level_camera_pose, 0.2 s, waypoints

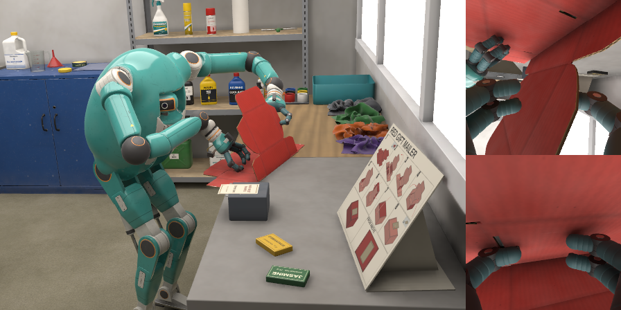R 17 653 1921, 68 73 -10, 29 -13 95, 46, tips 0 -32 130, 12 31 131, -12 31 130. L 132 540 2073, -9 47 -88, 100 4 -8, 45, tips 0 31 131, 12 -31 130, -12 -31 131. Base. Camera 1463, -1 30 95, 100 4 0
R504663730568573490529487595046t500500500i500500500m500500500 L533635768491547412600504492045t500500500i500500500m500500500 B500500500

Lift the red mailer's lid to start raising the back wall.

R504665730567574489529488595048t500499500i500502503 L535635767491547412600505492044t500499499
